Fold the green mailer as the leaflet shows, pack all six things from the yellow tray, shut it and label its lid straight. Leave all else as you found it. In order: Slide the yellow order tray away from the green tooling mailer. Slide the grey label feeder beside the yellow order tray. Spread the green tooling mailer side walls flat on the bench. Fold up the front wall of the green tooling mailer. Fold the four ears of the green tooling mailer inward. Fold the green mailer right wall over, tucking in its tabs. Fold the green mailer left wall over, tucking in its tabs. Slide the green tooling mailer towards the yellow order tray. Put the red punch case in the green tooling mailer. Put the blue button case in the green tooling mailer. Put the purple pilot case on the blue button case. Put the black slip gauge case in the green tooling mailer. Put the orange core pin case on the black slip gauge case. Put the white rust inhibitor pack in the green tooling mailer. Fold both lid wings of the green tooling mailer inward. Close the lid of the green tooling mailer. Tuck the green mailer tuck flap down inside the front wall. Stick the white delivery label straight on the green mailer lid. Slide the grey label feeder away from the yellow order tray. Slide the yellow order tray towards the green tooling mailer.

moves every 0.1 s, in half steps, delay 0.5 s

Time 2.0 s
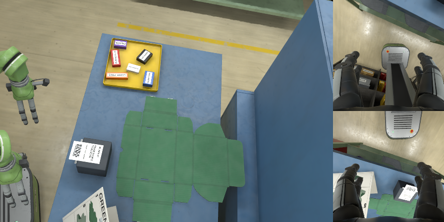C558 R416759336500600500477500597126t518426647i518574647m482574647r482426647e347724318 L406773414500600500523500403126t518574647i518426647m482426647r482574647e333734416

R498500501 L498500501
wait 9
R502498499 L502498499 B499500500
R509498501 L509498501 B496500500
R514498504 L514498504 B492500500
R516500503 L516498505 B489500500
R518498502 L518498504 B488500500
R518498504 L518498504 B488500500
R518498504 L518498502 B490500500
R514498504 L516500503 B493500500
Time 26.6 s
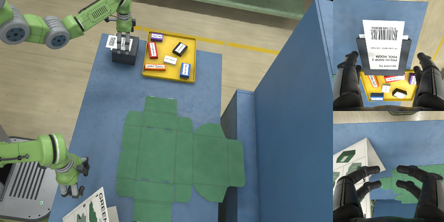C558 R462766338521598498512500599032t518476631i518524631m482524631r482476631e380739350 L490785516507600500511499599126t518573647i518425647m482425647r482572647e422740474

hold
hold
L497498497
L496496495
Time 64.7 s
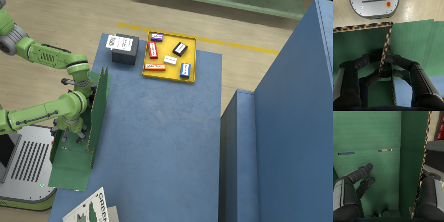C558 R440803399483599501402483512070t519458646i518544646m482545647r482459645e377750377 L454806440509600499522499598000t518493633i518479633m482500628r482515632e380754473

R492512496t500469497i500520498m500520498r500468498 L497526497
R496506489501498508500t500473494r500468494 L497526499
R498496475499498504500t500489497i500503499r500467491 L497526499
R501490453499498498500t500499500r500475490
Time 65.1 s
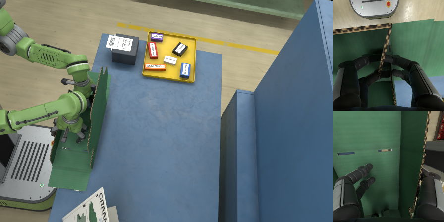C558 R440803399483599501402483512073t519457647i518546647m482546647r482458646e377750377 L454806440509600499522499598000t518493633i518479633m482500628r482516632e380754473

R500482430499498492500t500504502r500500499
R498484412498498488500t500504501r500509504
R501488403498498488500r500511504
R501494396498498488500
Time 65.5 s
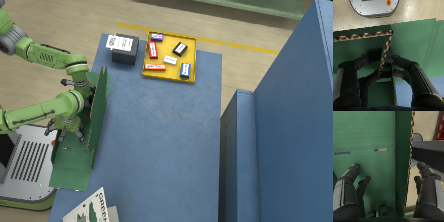C558 R438802398483599502402483511126t519425646i518573647m482573647r482436650e376749376 L454807440510599499522499598000t518492631i518477634m482500626r482516632e380754473

R503496398496500489500
R514496404496500489500
R526496421497500491500
R537498447
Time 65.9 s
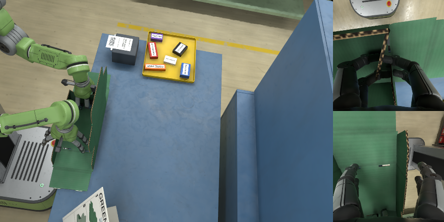C558 R438799385489599502401488510126t519425647i518574647m482574647r482420645e370748375 L455807440509600498522499597000t518491630i518477634m482500626r482516632e380754473

R537500471
R523500486497500499500
hold
hold
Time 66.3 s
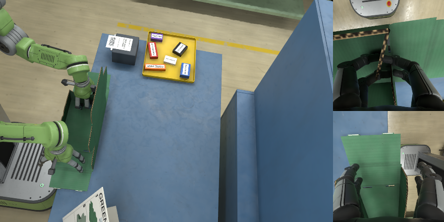C558 R440797364497600501400497510126t519426647i518574647m482574647r482426646e367748375 L455807440509600498522500597000t518491630i518477634m482500626r482516632e380754473

hold
hold
R502502499
R506504498
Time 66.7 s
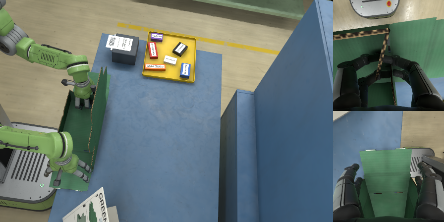C558 R446797356499600501400499510126t519426647i518574647m482574647r482426646e374748374 L455807440509600498522500597000t518491630i518477634m482500626r482516632e380754473

R506504498
hold
hold
hold
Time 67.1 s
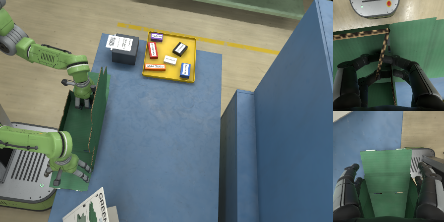C558 R446797356500600500400500510126t519426647i518574647m482574647r482426646e373748374 L455807440509600498522500597000t518491630i518477634m482500626r482516632e380754473

Rt500497499i500503499m500504499r500497499
Rt500488493i500512494m500512493r500488494
Rt500479486i500521487m500521487r500479487
Rt500478483i500523484m500523484r500476484
Rt500485487i500517487m500518487
hold
Ri500504497
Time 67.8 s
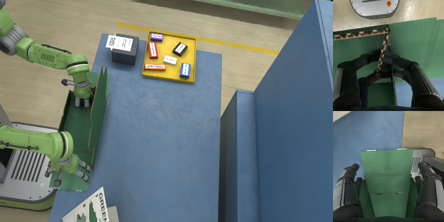C558 R447798356500600500400500510126t519425646i518575646m482575647r482425646e374749374 L455807440509600498522500597000t518491630i518477634m482500626r482516632e380754473

hold
R502502499
R506508513500498500500
R510514530500496500500
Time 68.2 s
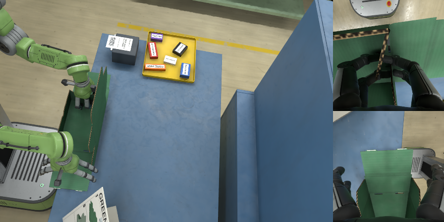C558 R447798356500600500400500510126t519401629i518598632m482598632r482401631e374749374 L455807440509600498522500597000t518491630i518477634m482500626r482516632e380754473

R512512547
R508506556
R505502540
R501502516
hold
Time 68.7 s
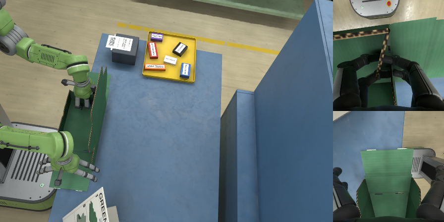C558 R447798357500600500400500509126t519400627i518602629m482602629r482398629e374749374 L455807440509600498522499597000t518491630i518477634m482500626r482516632e380754473

hold
R502500499t500502502i500498501m500498501r500502501
R503498501t500508507i500492505m500492505r500508505
R503498503t500513511i500487509m500487509r500513509
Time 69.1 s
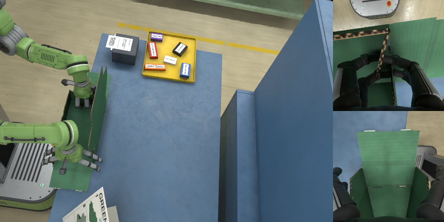C558 R449800367500600499400500508126t519400627i518602629m482602629r482398629e374750374 L455807440509600498522500597000t518491630i518477634m482500626r482516632e380754473

R503498503t500512509i500487508m500487508r500513508
R503498503t500512509i500489507m500501499r500507505
R503498503t500511507i500491505r500495496
R504498505t500510506i500489507
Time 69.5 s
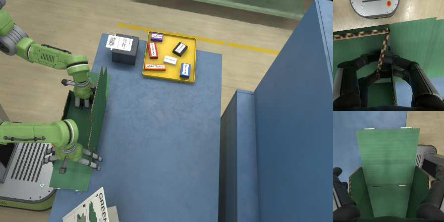C558 R449800368500600500400500508126t519400628i518602629m482601629r482399629e373750374 L455807440509600498522500597000t518491630i518477634m482500626r482516632e380754473

R503498508t500509505i500489507
R503498508t500499499i500501499m500499501r500501500
R503496509t500498498i500499499m500492505r500511506
R503496509t500501499i500495501m500489506r500510505
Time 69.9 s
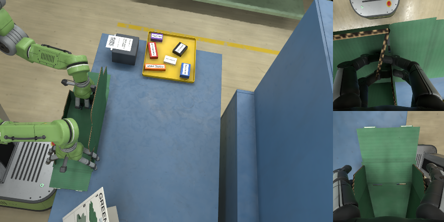C558 R449799369500600500400500508126t519415640i518587638m482590636r482412638e374749374 L455807440509600498522500597000t518491630i518477634m482500626r482516632e380754473

R503496508t500503501i500493503r500507504
hold
Rt500503502i500495502m500496502r500504502
Ri500496502m500496502r500504502
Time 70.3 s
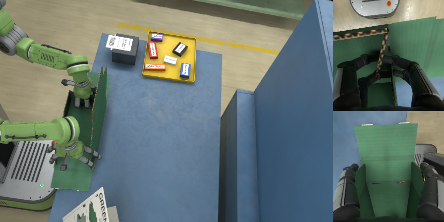C558 R449798370500600500400500508126t519424646i518578644m482595633r482406634e374749374 L455807440509600498522499598000t518491630i518477634m482500626r482516632e380754473

R501502502t500503501i500496502r500504502
Rt500503501i500496502m500497502r500504503
R502500499500500500500m500497502r500504503 L502500499500500500500
Rt500502501i500496502m500496502r500505503
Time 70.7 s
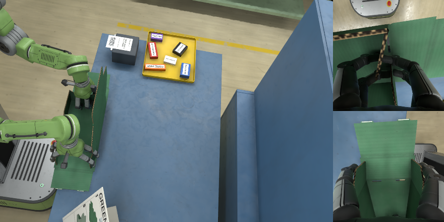C558 R449798371500600500400500508126t519425645i518574645m482585639r482415639e374749375 L455807440509600498522499598000t518491630i518477634m482500626r482516632e380754473

Rt500502502i500496502m500496503r500506503 L502502499
Rt500503502i500496502m500495503r500506503
Ri500497501
Ri500497501r500506503
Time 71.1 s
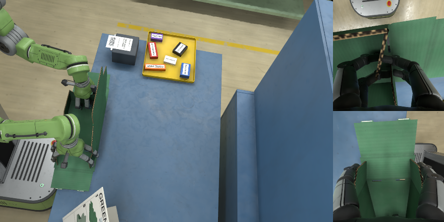C558 R450797372500600500400500508126t519428646i518571647m482582640r482417640e374749375 L455807440509600498522499598000t518491630i518477634m482500626r482516632e380754473

Rt500502500i500496501m500494502r500507503e498492501 Le498488501
R494504502t500506501i500492502m500490504r500511504 L496510499
R491506503498498501500t500506501i500491502m500489505r500512505 L492520501503498501500
Rt500512500i500485500m500483507r500518507 L490522501
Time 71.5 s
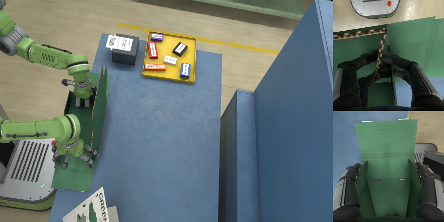C558 R450797371500600500400500509120t519431648i518567649m482581642r482419642e374749375 L455807440509600498522500598000t518490631i518476634m482500627r482516633e380754473

R502500499500500500500t500511500i500486500m500483507r500518507 L500500500500500500500
Rt500509499i500487499m500483505r500517505
Rt500507499i500490499m500483504r500516504 L502500499
Rt500507499i500490499m500483504r500515503
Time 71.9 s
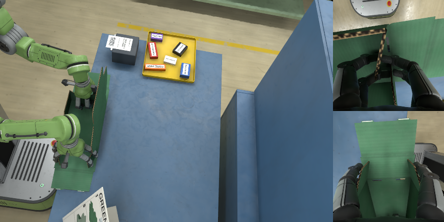C558 R450797372500600500400500509112t519435649i518563650m482577643r482423643e374748375 L455807440509600498522500598000t518490631i518476634m482500627r482516633e380753474

Rt500509498i500489498m500482502r500517501
Rt500511498i500488497m500480500r500518499
Rt500513498i500486496m500478497r500519497 L496504499
R497500503t500514497i500486495m500478495r500518495 L492514501
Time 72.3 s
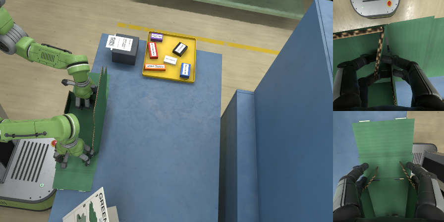C558 R450797372500600500400500508083t519448649i518547650m482564649r482438650e374748375 L455807440509600498522500598000t518490631i518476635m482500627r482516633e380753473

R495500504t500498500i500510500m500502496r500495496 L488522502503502501500
Rt500490501i500517502m500505497r500491497 L488520502
Rm500508497r500489498
Rm500504498r500494498 L489520504
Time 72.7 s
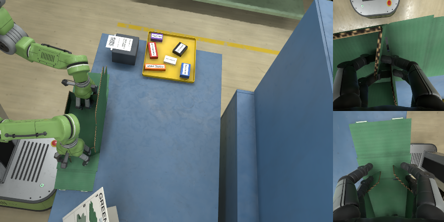C558 R449797372500600500400500508058t519459647i518534648m482548652r482455651e374748375 L455807440510600498521499598000t518490630i518476634m482500627r482516633e380753473

Rr500496499
hold
R499498504m500499500
R501498523499500498500r500501501
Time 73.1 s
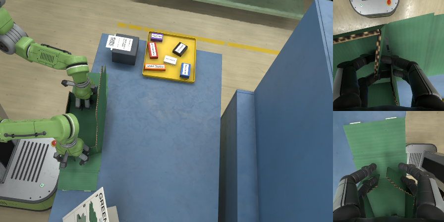C558 R449797372500600500400500508055t519463647i518534646m482540647r482461647e373748375 L455807440510599499522499598000t517489630i518475634m482500627r482517633e380753474

R506500549499500496500m500498501
R508500569499500492500m500497501r500502501
R509500582501502489500m500497501r500502501
R507500584502504489500m500495501r500502501
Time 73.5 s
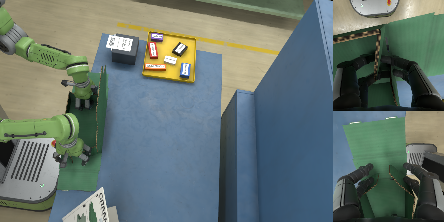C558 R449797372500600500400500508067t519458647i518541647m482544645r482455645e373748375 L455807440510599499522499598000t517489630i518475634m482500627r482517633e380753474

R510502579502506489500m500495501
R509504558m500495501r500502501 L501516496500496500500
R506504536r500502500
L500512487
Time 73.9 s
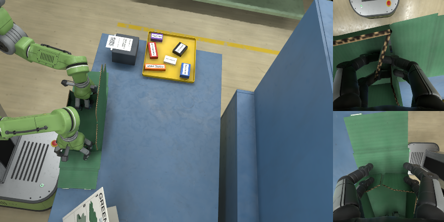C558 R450797379504600498400504507067t519458647i518541647m482545646r482456646e372749375 L454808440510600499522499597000t517490629i518475634m482500627r482519634e379753474

Rm500495501
R501504516m500495501
R501502504500512500500m500495501
R499498471499512504500m500495501
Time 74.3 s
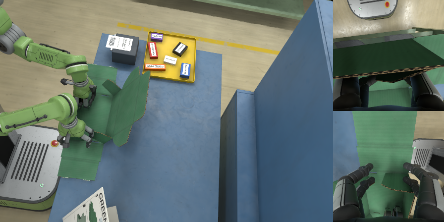C558 R451797390510599499401510504067t519458647i518541647m482543646r482458647e372750375 L453808441509600499525498597000t516496633i518481632m482502625r482515633e379753474

R493494429499512509500
R489492398499510511500r500500499
R484492389501510510500m500502500
R477498394501532510500m500504500r500499500
